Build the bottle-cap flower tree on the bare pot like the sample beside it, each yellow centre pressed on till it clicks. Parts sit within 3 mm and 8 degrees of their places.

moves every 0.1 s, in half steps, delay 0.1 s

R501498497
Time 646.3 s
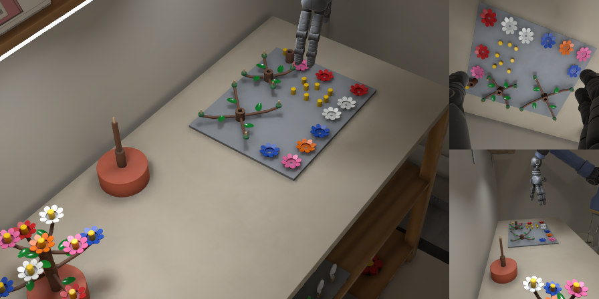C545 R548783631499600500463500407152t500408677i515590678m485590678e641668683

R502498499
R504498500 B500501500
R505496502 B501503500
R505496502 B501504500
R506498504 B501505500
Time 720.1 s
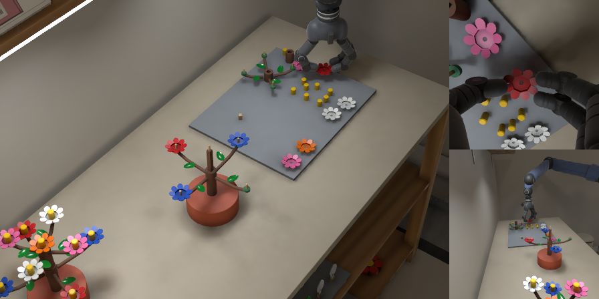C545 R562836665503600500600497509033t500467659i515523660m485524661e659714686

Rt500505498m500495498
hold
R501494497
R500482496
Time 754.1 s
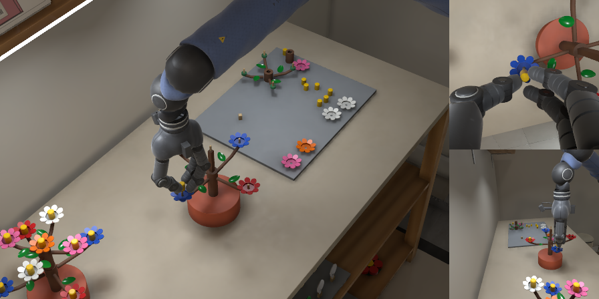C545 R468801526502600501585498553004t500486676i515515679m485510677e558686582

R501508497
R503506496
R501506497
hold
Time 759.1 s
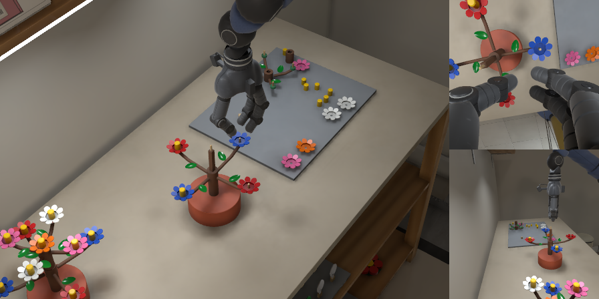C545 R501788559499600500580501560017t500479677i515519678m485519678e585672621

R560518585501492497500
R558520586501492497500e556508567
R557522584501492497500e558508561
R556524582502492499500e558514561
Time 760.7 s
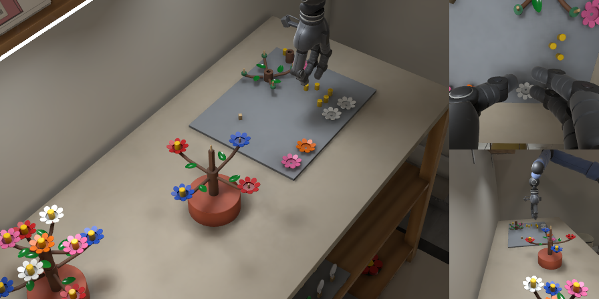C545 R548817636501600501563499578017t500479677i515519678m485519678e639693674

R541548565e547538529
R533544551e539540526
R522536534e527550525
R513526518e516550521
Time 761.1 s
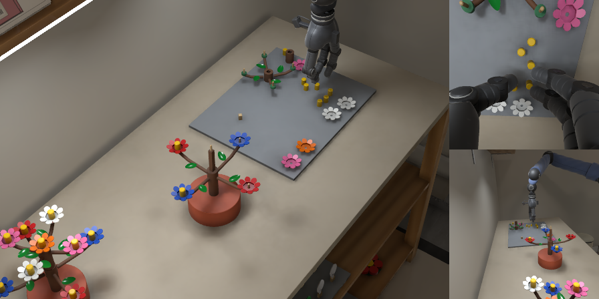C545 R556828650501600501562498579017t500479677i515519678m485519678e650702681

R507510506
hold
hold
hold
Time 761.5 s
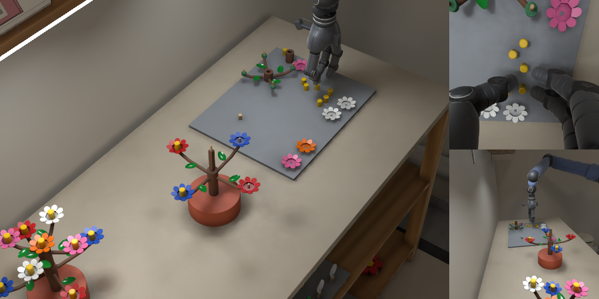C545 R557831651502600501562498579017t500479677i515519678m485519678e652708683

R502498499
hold
R499504498
R497514499
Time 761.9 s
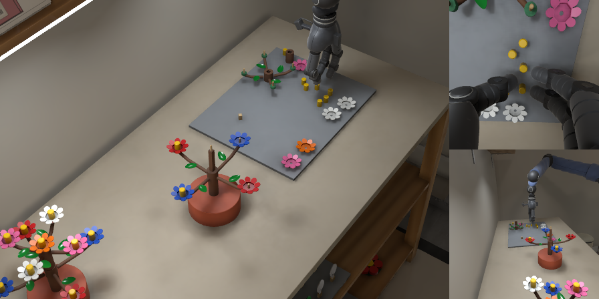C545 R557831652502600502562498579017t500479677i515519678m485519678e652708684

R498522501
R500526500
R500520500
R502512499
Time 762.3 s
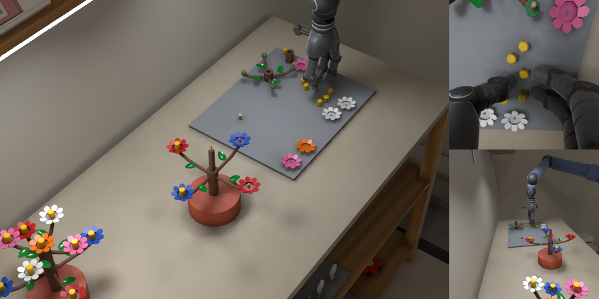C545 R557836652502600501562498579017t500479677i515519678m485519678e650710684

R501506497
R501504497
R501502497
hold
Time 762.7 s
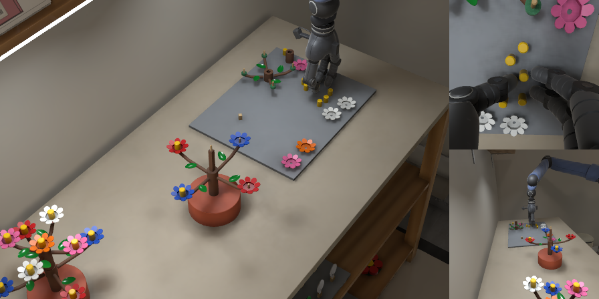C545 R557839652502600502562498579017t500479677i515519678m485519678e650712684

hold
Rt500506500i500495500m500495500
hold
Ri500495500m500495500
Rt500506500i500495500m500495500
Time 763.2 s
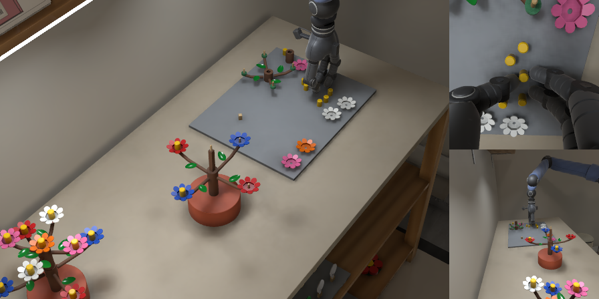C545 R557839652502600502562498579010t500483677i515516678m485516678e650712684

Rt500501500i500499500m500495500
Rm500495500
Ri500500499m500495500
Rt500505498i500496498m500499499
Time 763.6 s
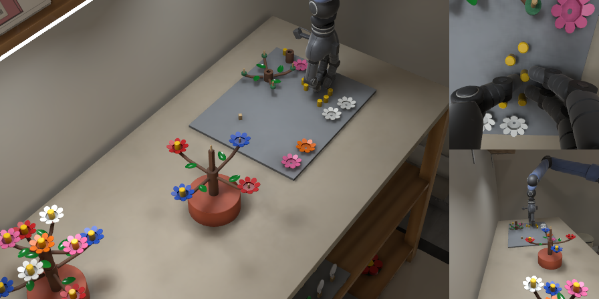C545 R557839652502600502562498579005t500485677i515515679m485511678e650712684

R501496497i500496499
R501490497
R501484497
R501476497t500503499
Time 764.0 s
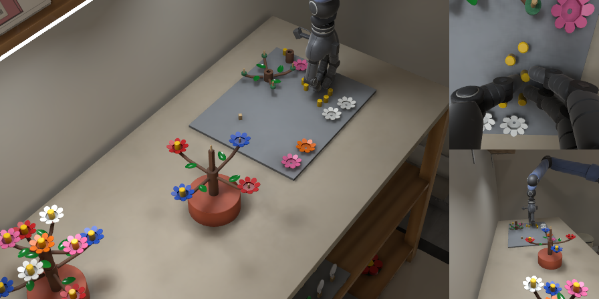C545 R557838652502600502562498579003t500486677i515515679m485509677e650712684

R501474497
R501472497e509490500
R502476499e506490499
R499484498e502494499
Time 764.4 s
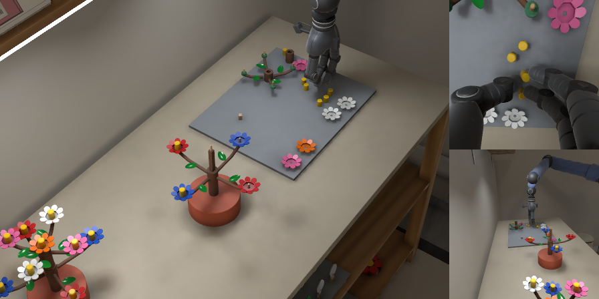C545 R557833652501600501562498579003t500487677i515515679m485510677e651710684

hold
R501498497
hold
R501492497
